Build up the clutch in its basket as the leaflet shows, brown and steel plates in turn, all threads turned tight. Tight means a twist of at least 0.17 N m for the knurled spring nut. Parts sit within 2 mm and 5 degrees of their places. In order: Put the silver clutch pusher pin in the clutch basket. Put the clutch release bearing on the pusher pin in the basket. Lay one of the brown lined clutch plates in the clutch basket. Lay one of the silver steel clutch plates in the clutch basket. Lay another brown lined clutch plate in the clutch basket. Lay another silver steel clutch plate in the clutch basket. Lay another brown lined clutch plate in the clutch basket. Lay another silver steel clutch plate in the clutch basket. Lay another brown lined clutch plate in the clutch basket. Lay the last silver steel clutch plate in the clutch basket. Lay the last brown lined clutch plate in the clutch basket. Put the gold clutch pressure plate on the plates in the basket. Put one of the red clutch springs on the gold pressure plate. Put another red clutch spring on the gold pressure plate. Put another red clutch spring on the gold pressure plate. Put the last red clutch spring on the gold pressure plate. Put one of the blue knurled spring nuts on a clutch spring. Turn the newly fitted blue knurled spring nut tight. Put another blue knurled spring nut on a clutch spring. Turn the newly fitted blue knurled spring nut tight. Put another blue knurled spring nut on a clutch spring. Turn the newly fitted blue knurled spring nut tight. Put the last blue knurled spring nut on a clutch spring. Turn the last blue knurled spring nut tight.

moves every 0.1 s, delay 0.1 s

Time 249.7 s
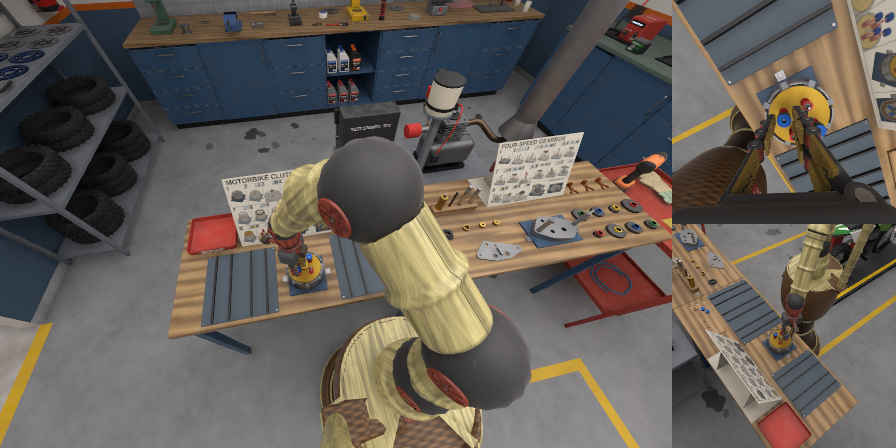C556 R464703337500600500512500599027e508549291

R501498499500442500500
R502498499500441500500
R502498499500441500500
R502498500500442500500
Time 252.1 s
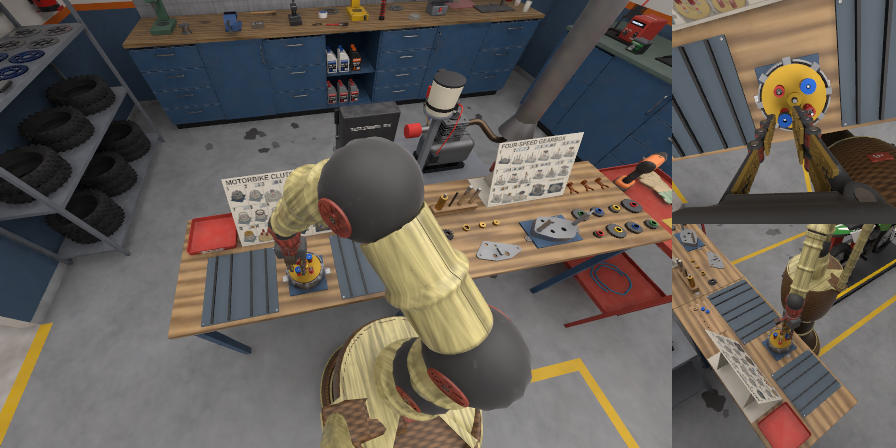C556 R464703337500600500600500505027e508549291

hold
R502499500500500500485
hold
R501498499
hold
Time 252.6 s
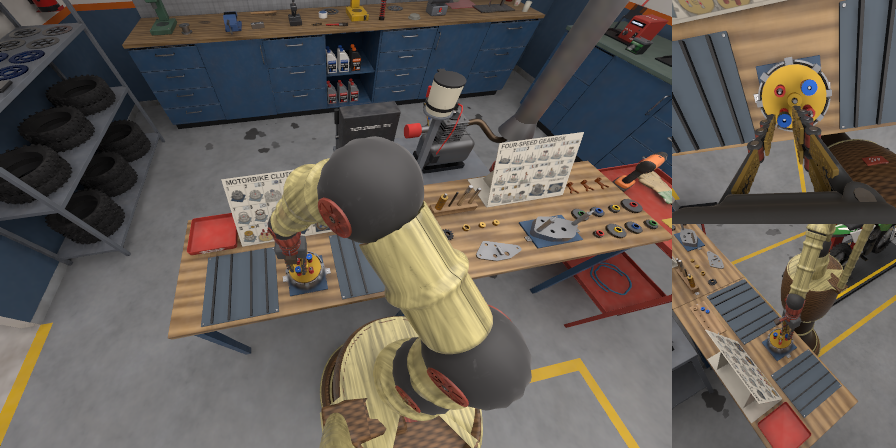C556 R464703337500600500600500507027e508550291

R501498499
hold
hold
hold
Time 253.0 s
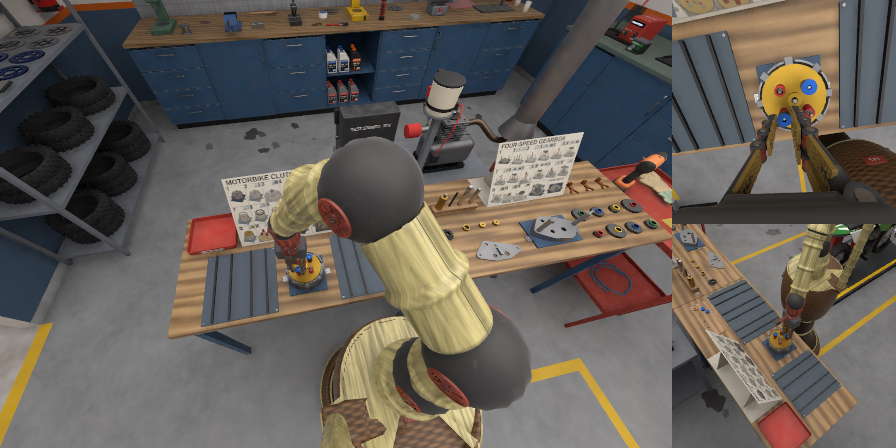C556 R464703337500600500600500507022e508549291

hold
hold
R501498499500504500500
R501498500500523500500
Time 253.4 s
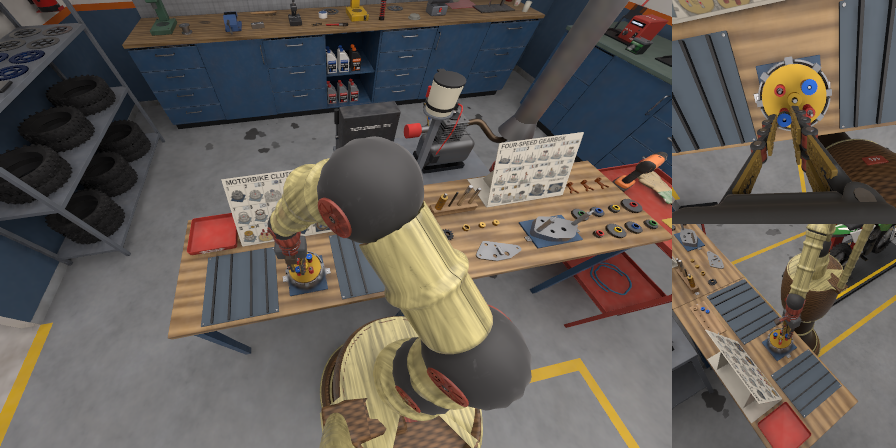C556 R464703337500600500600500507021e508549291

R501498500500544501500
R501498500500556501500
R501498500500559501500
R501498499500559500500
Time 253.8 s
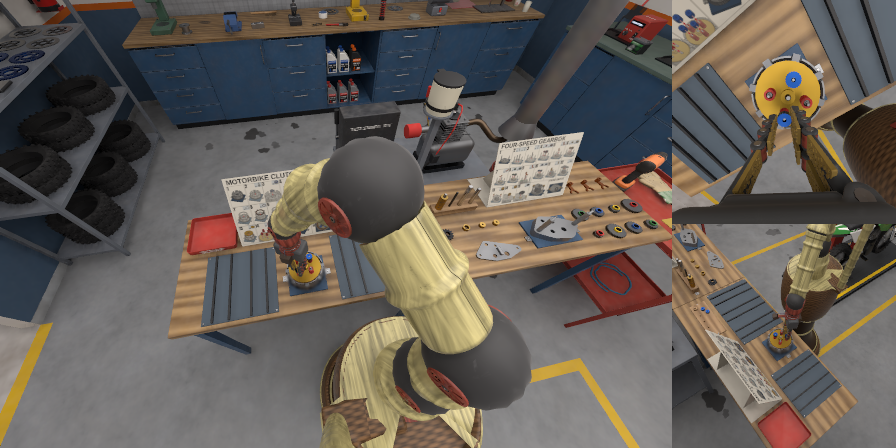C556 R464703337500600500590500457021e508549291

R501498499500558500500
R501498499500558501500
R501498499500558501500
R501498499500558501500
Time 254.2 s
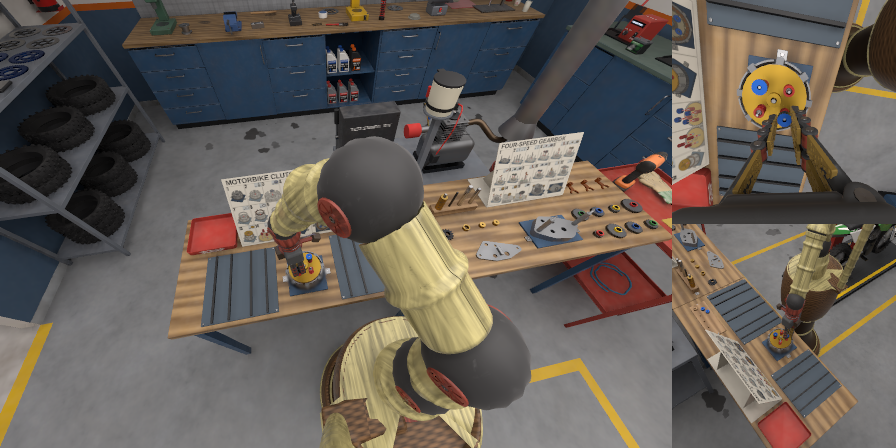C556 R464703337500600500529500404021e508549291

R501498499500559501500
R501498499500559501500
R501498499500558501500
R501498499499558501500
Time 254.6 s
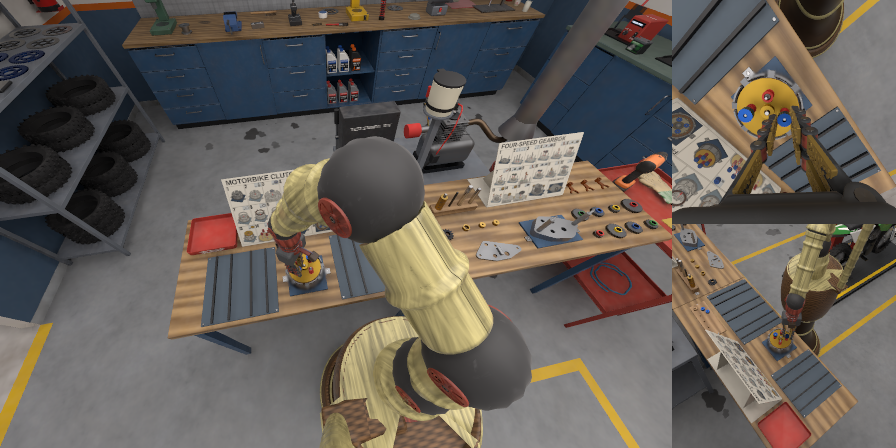C556 R464703337500600500448500415021e508549291

R501498499499559501500
R500498499500559501500
R500498499500558501500
R500498499500558501500
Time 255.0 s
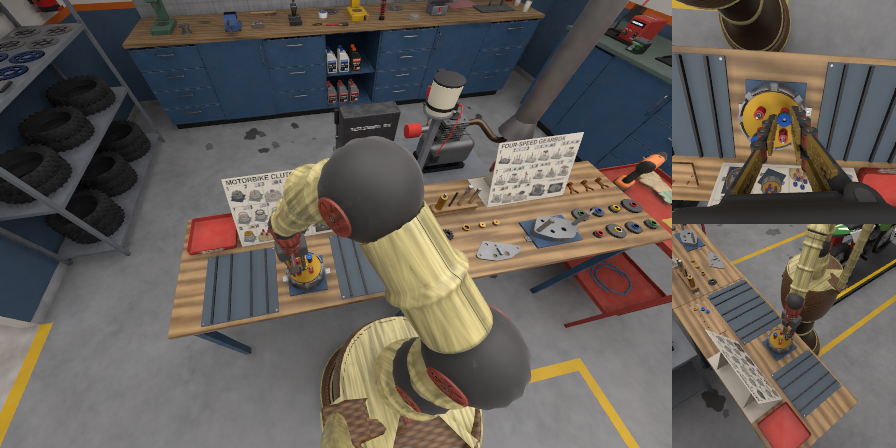C556 R465703337500600500402500481021e508549291

R500498499500558501500
R500499499500559501500
R500499499500559501500
R500498500500558501500
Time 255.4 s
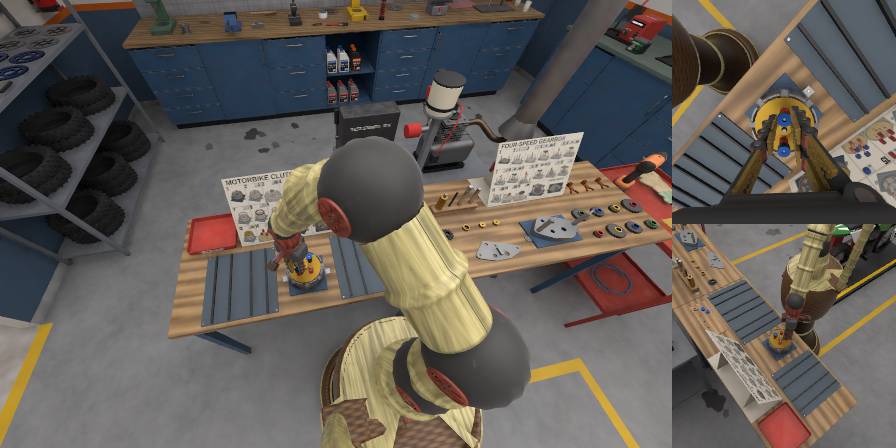C556 R464703337501600500420501560021e507549291

R500498500500558501500
R500498500500558501500
R500498500500559501500
R500499500500559501500
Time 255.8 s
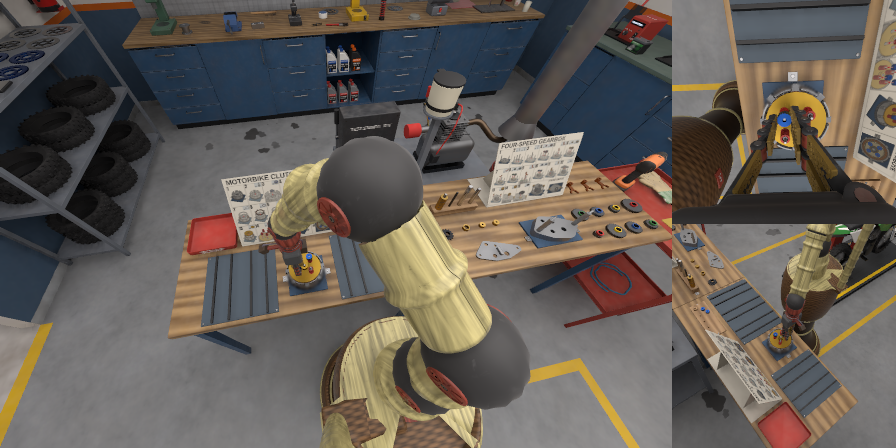C556 R464703337500600500490500600021e507549291

R501499500500555501500
R501498500500535500500
R501498500500514500500
hold
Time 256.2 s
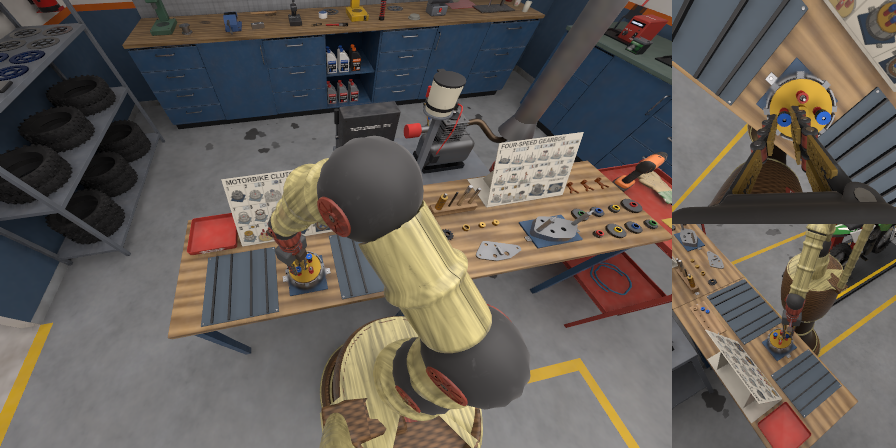C556 R464703337500600500558500582021e507549291

hold
R501498500500499501510
R501498500500499501506
R501498500501500500500
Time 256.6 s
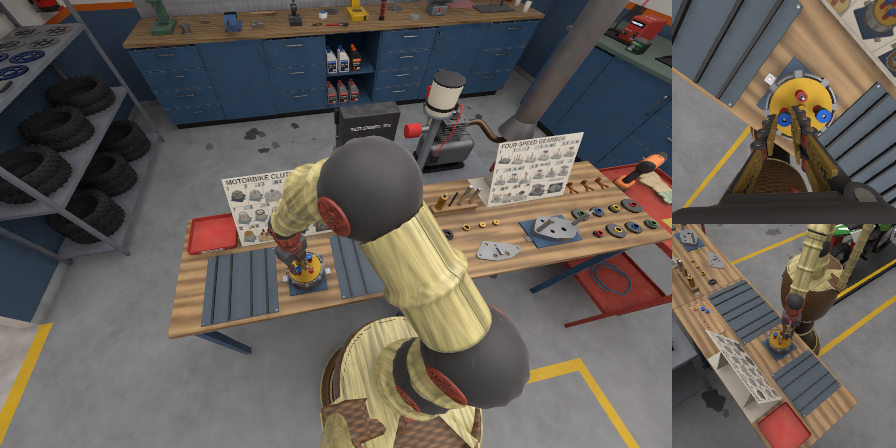C556 R464703337500600499560500580021e507549291

hold
hold
R502499498
R502499498500496500500
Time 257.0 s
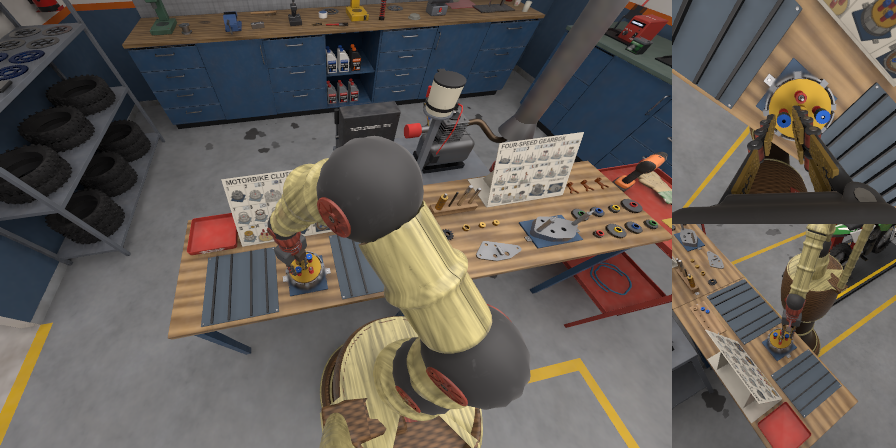C556 R464703337500600500560500580027e508549291

R501499498500477500500
R501498499500455500500
R501498499500444500500
R502498499500442500500
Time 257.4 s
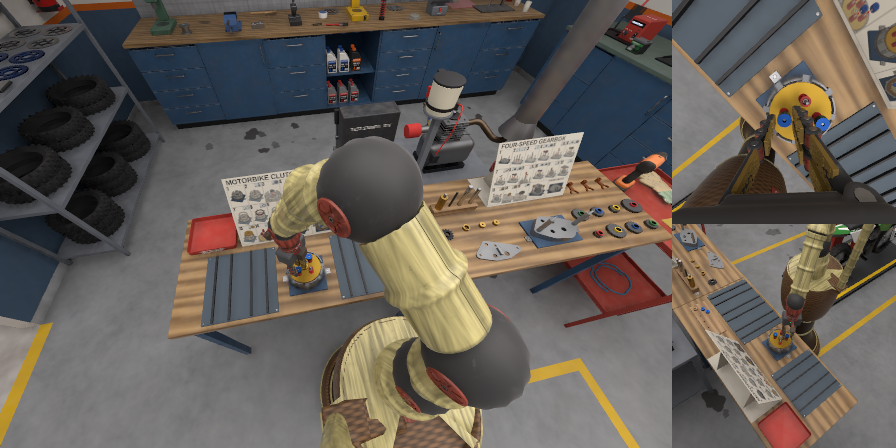C556 R464703337500600500532500595027e507549291

R502498499500442500500
R502498500500441500500
R501499500500441500500
R501499499500442500500
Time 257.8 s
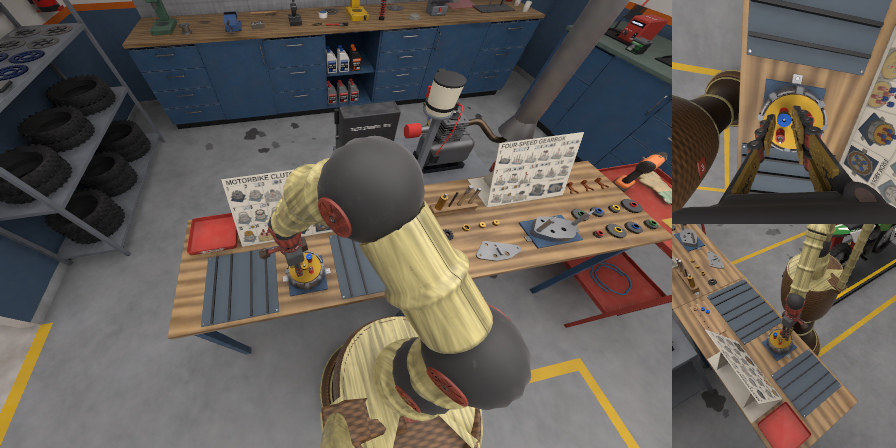C556 R464703337500600500451500587027e508549291

R501499499500442500500
R502498499500442500500
R502498500501442500500
R502498500501442500500
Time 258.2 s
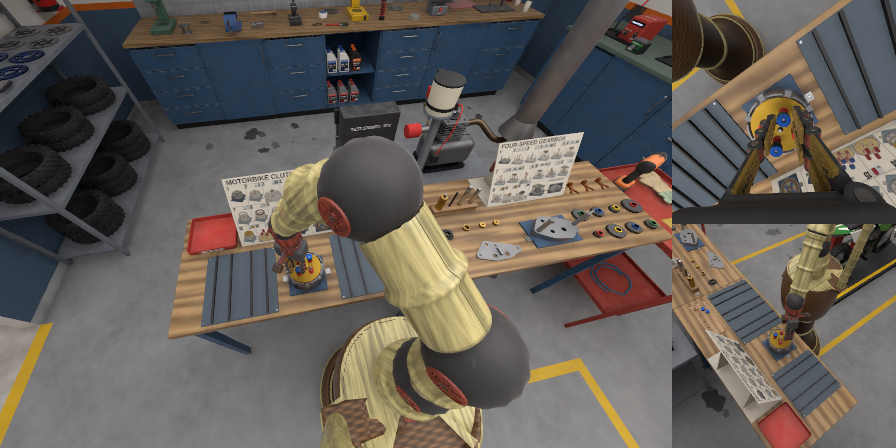C556 R464703337500600500403500523027e508549291

R501498499500441500500
R501498499500441500500
R501498500500442500500
R501499500501442500500
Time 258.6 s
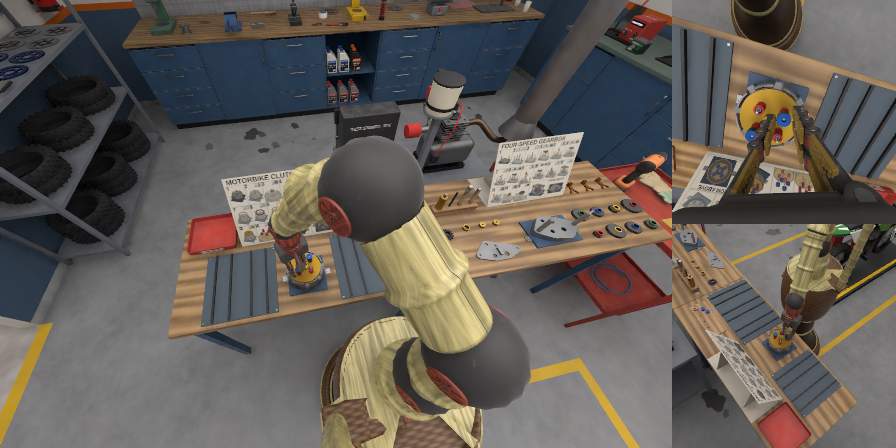C556 R464703337500600500418500443027e508549291

R501499499501442500500
R501498499500442500500
R501498499500442500500
R501498500501441500500
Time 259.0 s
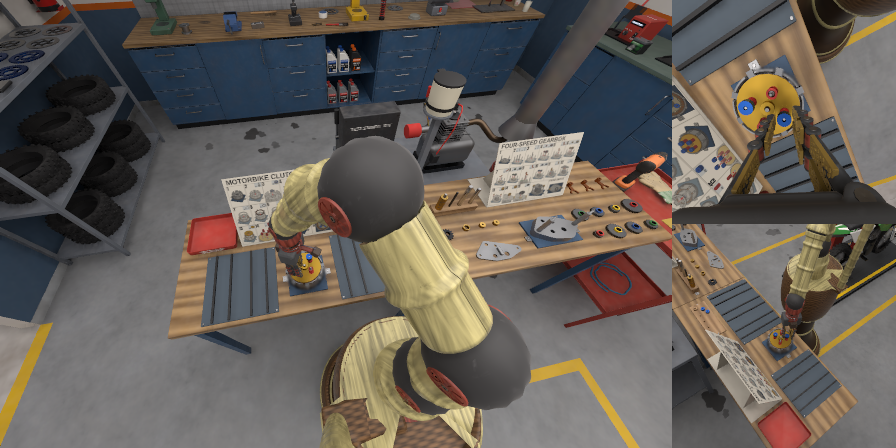C556 R464703337500600500487500401027e508549291

R501499499501441500500
R501498499501442500500
R501498499500442500500
R501498499500442500500
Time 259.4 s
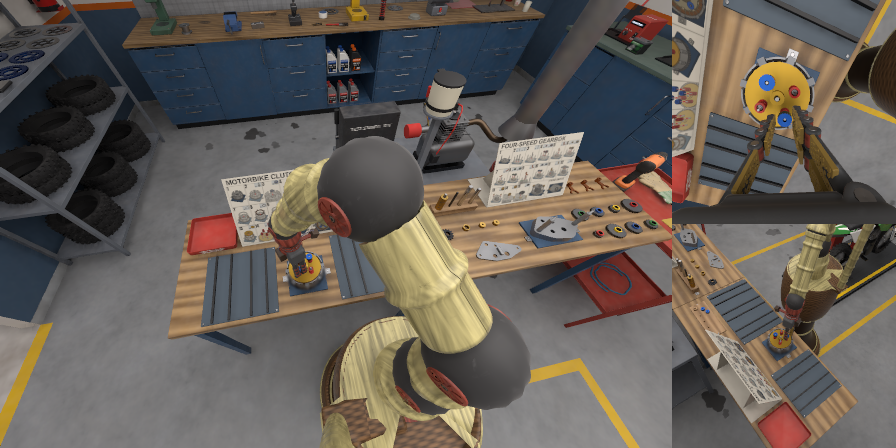C556 R464703337500600500565500424027e508549291

R501499499500442500500
R501499499501445500500
R501498499501464500500
hold
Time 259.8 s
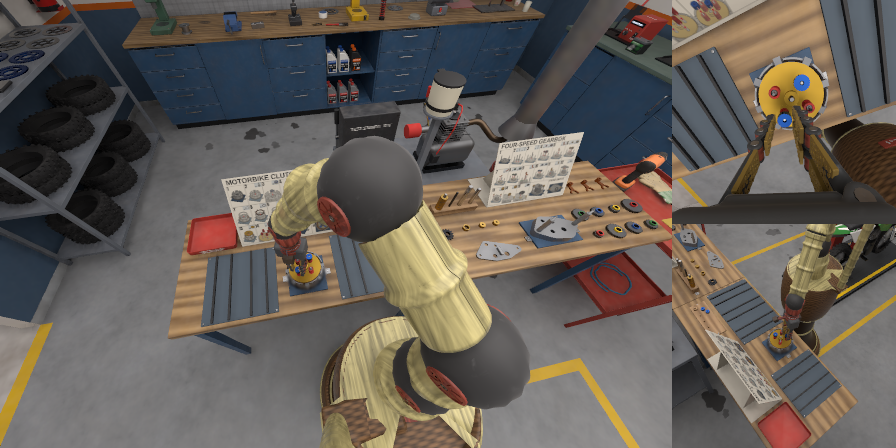C556 R464703337500600500600500495027e508550291

hold
hold
R501499499500500500485
hold
hold
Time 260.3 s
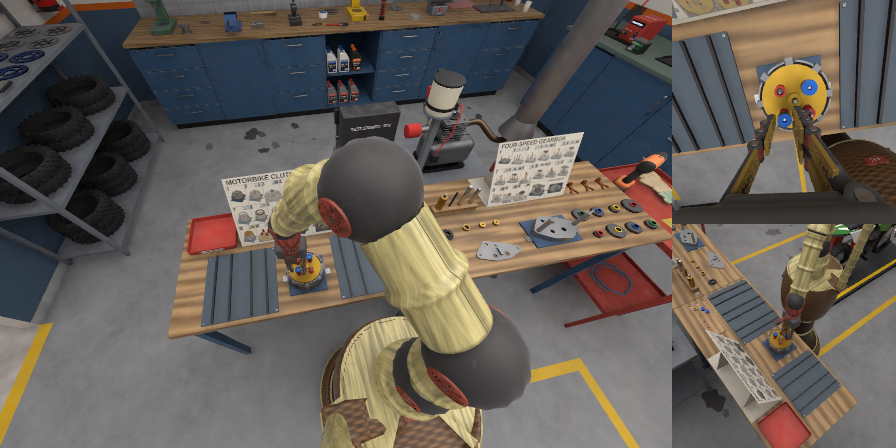C556 R464703337500600500600500507027e508550291

hold
R502498499
hold
hold
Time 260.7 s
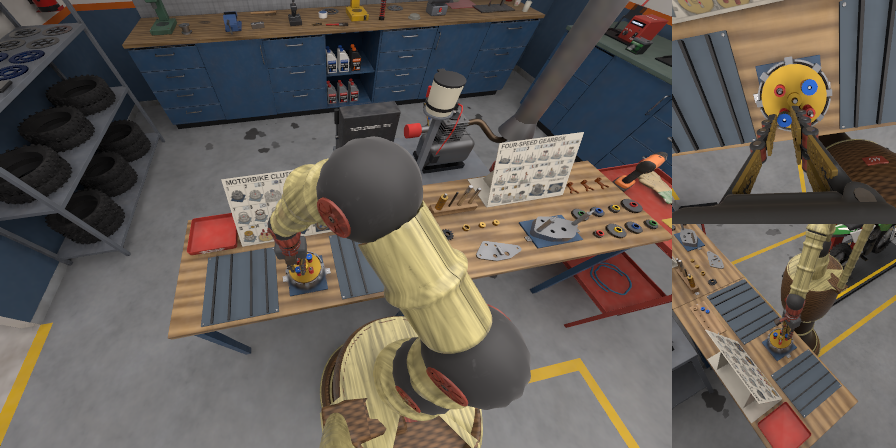C556 R464703337500600500600500507022e507550291

hold
R501498499500504500500
R501498499500523500500
R501498499500544501500
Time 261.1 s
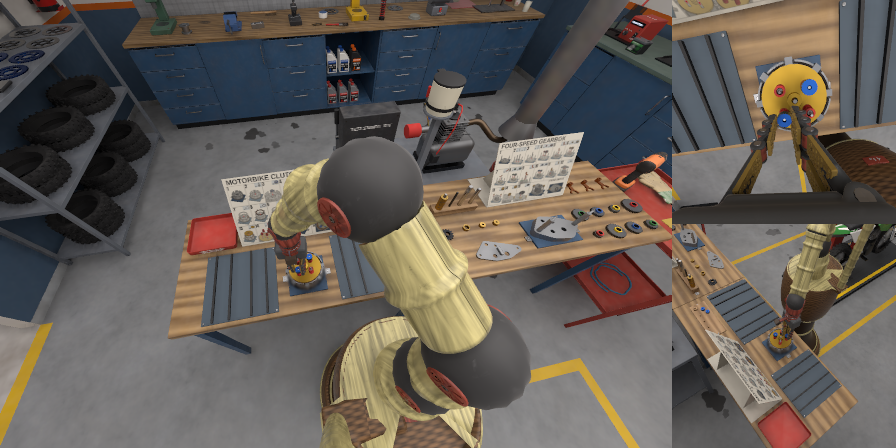C556 R464703337500600500600500505021e508550291

R501498499500556501500
R501498499500558501500
R501498499499559501500
R501498499499559501500
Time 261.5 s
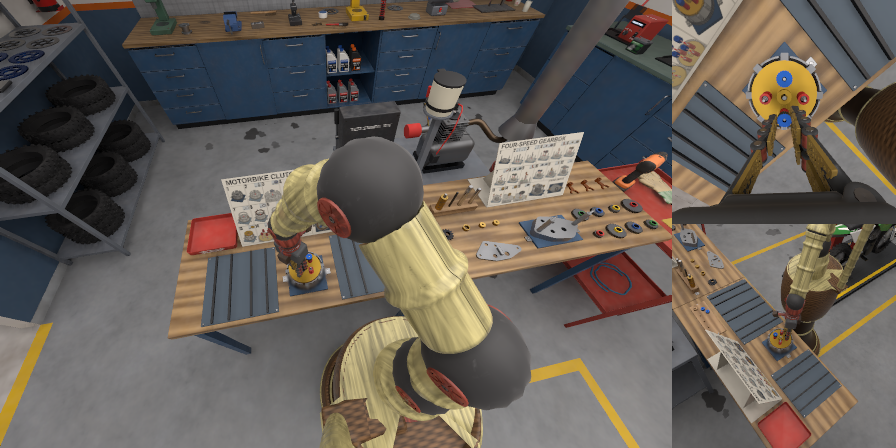C556 R464703337500600500579500439021e507550291

R501498499500558501500
R501498499500558500500
R501498499500559500500
R501498499500559501500
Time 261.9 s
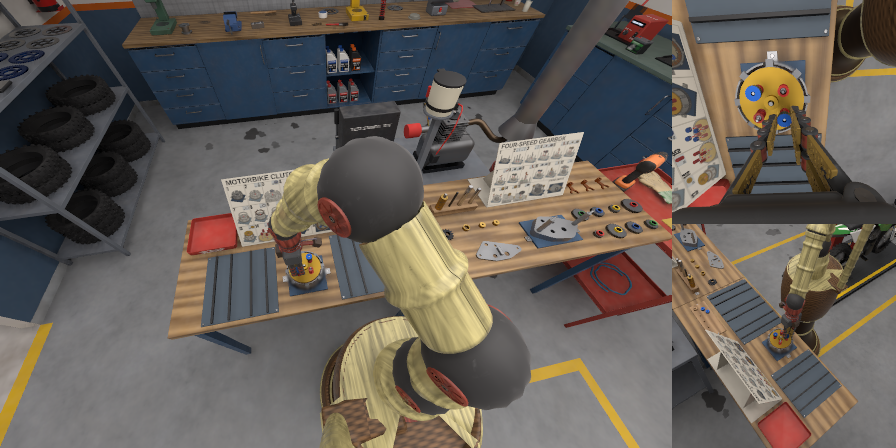C556 R464703337500600500508500400021e507550291

R501498499500558501500
R501498499499558501500
R501498499499558501500
R501498499500559501500
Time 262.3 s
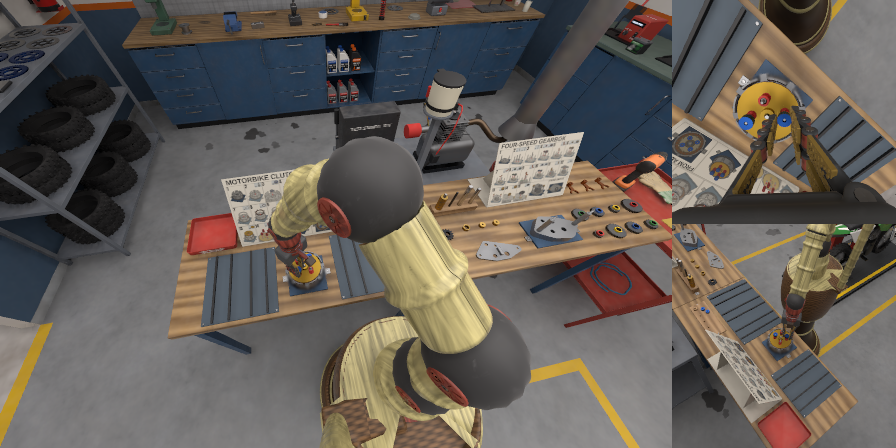C556 R465703337500600500432500427021e507550291

R500498499500559501500
R500498499500558501500
R500498499500558501500
R501498500500558501500
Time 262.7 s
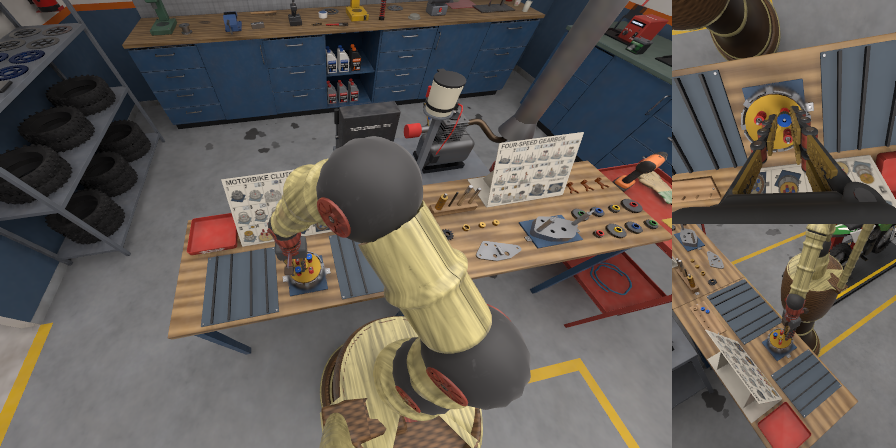C556 R464703337501600500400501502021e507550291

R501498500500559501500
R501498500500559501500
R501498500500558501500
R501498500500558501500
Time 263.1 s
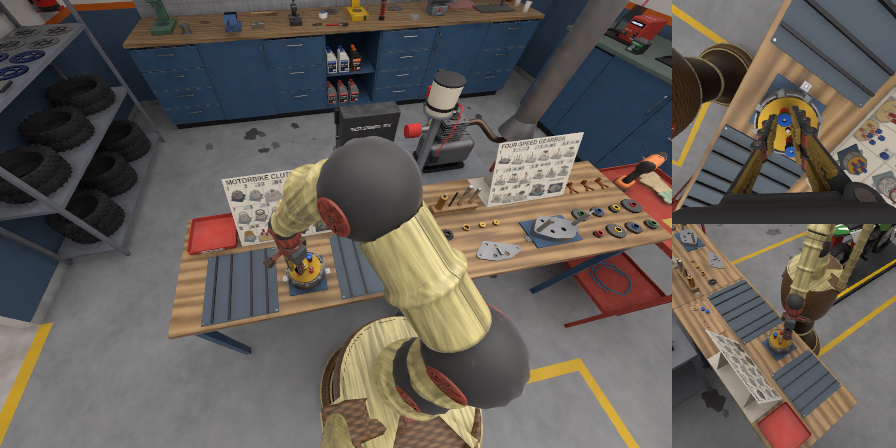C556 R465703337501600500434501575021e507550291

R501498500500558501500
R501498500500559500500
R501498500500559500500
R501498500500554500500
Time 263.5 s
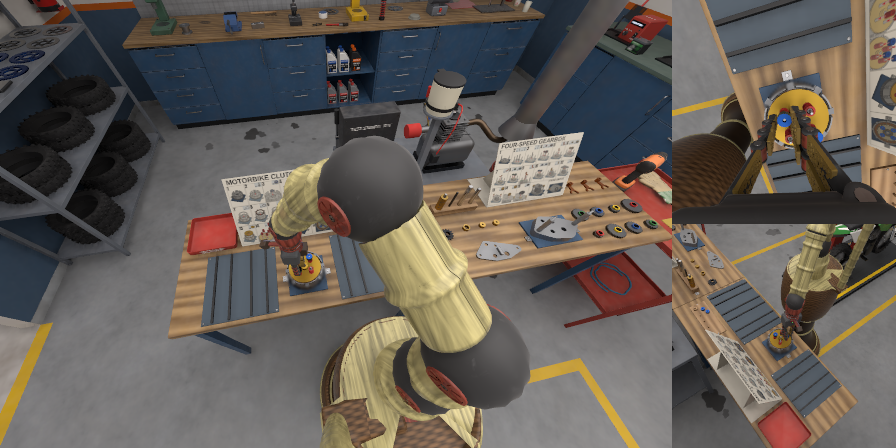C556 R464703337500600500511500599021e507550292

R501498500500535500500
hold
hold
hold
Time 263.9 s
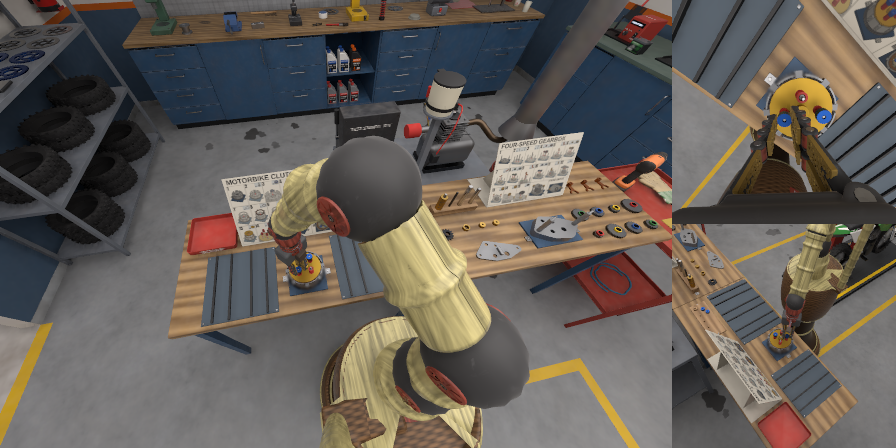C556 R464703337500600500559500580021e507550292

R501498500500500500510
R501498500500500500506
hold
hold
hold
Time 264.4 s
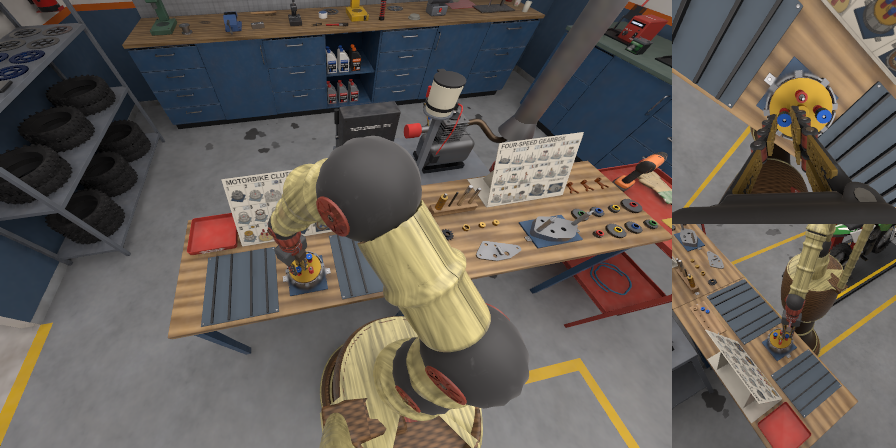C556 R464703337500600499560500580021e507550292

hold
R502498498501487500500
R502498498501465500500
R502498498500448500500
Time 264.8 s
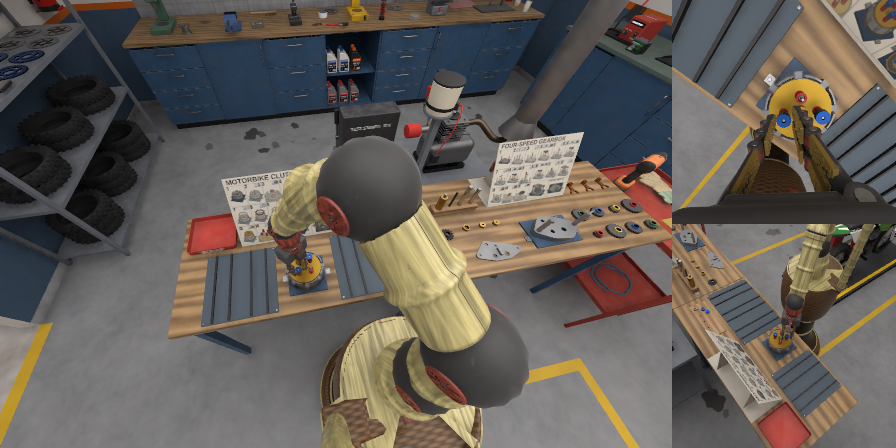C556 R464703337500600500555500584027e507550291

R501499499500442500500
R501499499500442500500
R501499499500442500500
R502498499500442500500
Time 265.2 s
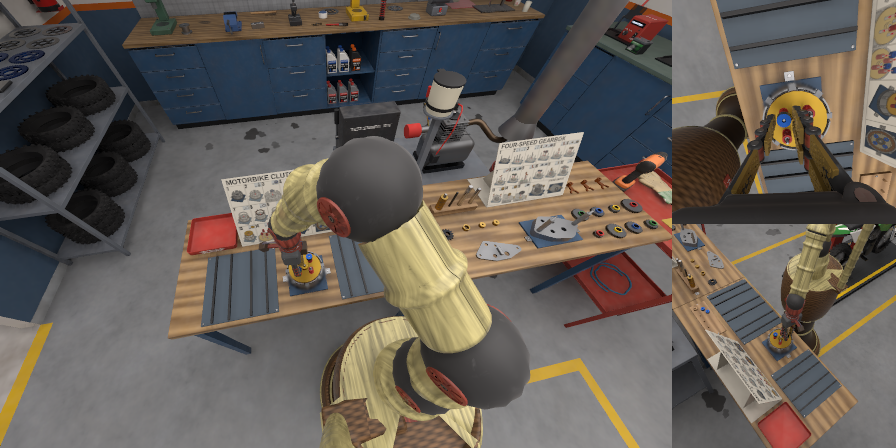C556 R464703337500600500481500598027e507550291

R502498500500442500500
R502498499500441500500
R501498499500441500500
R501498499500442500500
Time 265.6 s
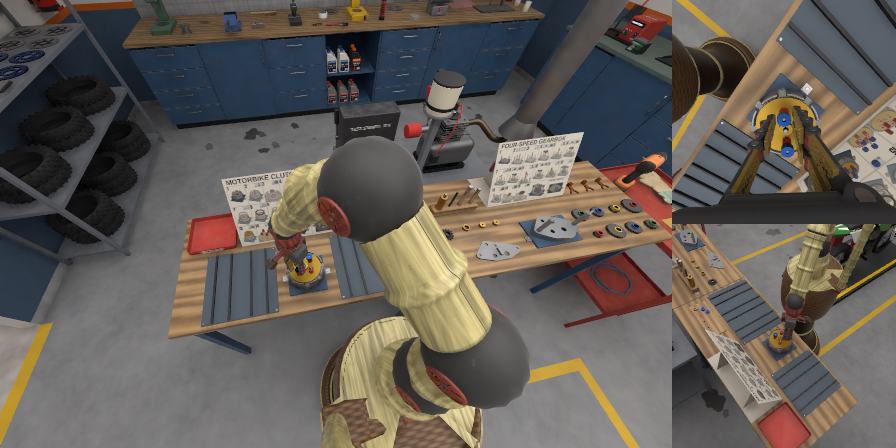C556 R465703337500600500414500551027e508549291

R501498500501442500500
R501499500501442500500
R501499499500442500500
R501498499500442500500
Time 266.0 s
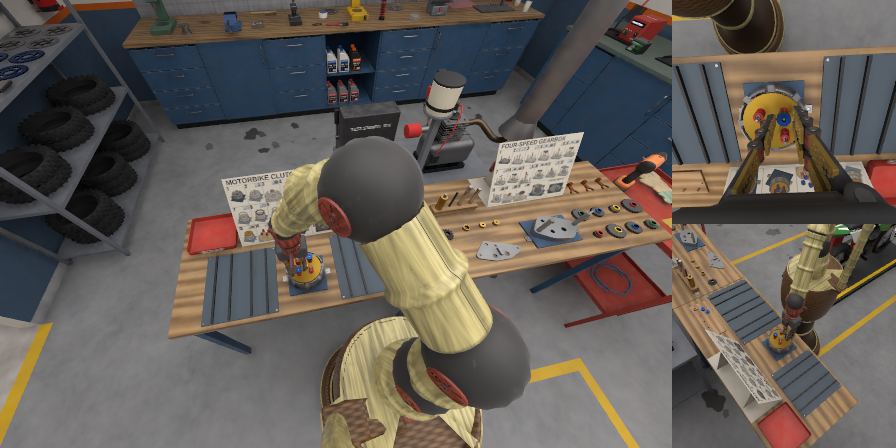C556 R464703337500600500404500471027e508549291

R501498500500441500500
R502498500501441500500
R501499499501442500500
R501498499500442500500
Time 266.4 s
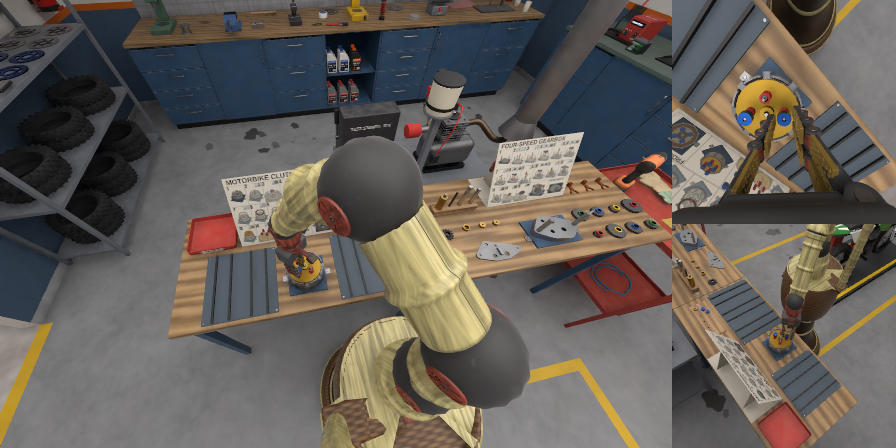C556 R464703337500600500457500410027e508550291

R501498499500442500500
R501498500501442500500
R501499499501441500500
R501498499500441500500
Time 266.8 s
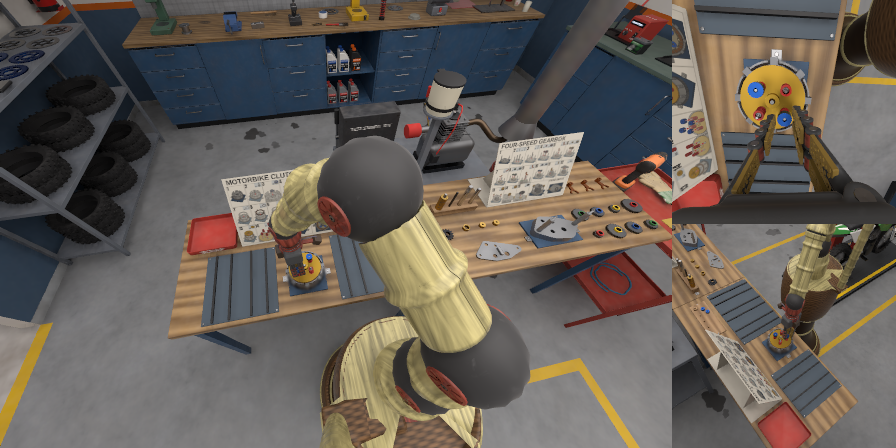C556 R464703337500600500538500407027e508550291

R501498499500442500500
R501498499501442500500
R501499499501442500500
R501499498500442500500
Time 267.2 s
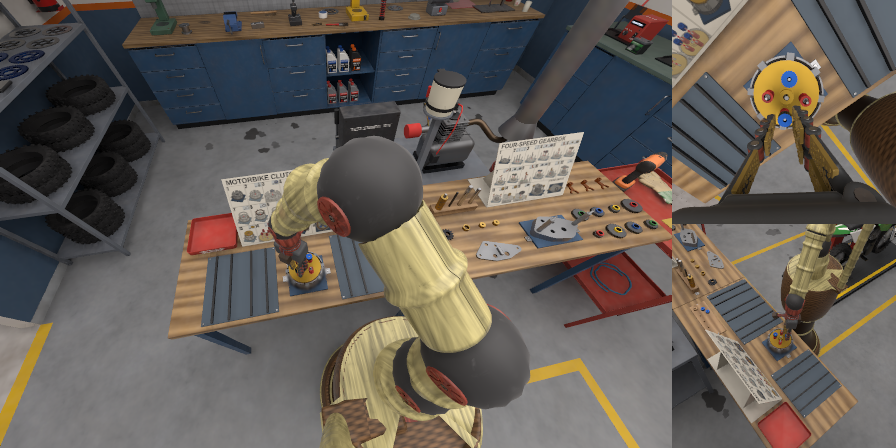C556 R464703337500600500594500466027e508550291

R501498499500442500500
R501498499500454500500
R502498499500476500500
hold
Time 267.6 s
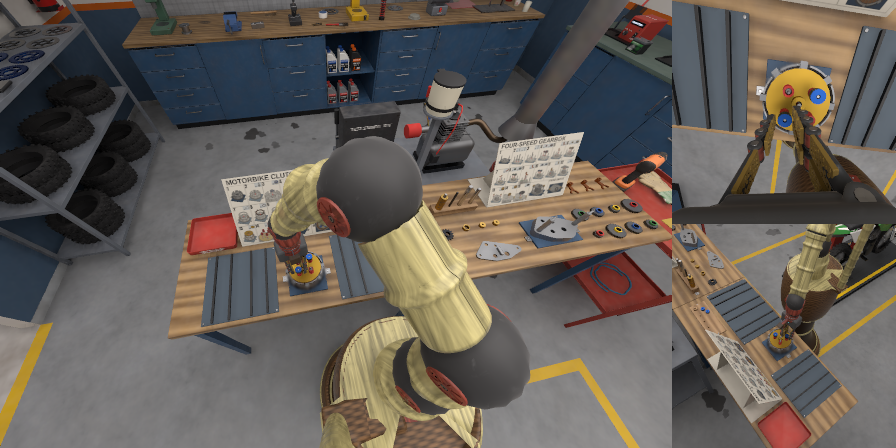C556 R464703337500600500591500541027e507550291

hold
hold
R501498499501500500485
hold
hold
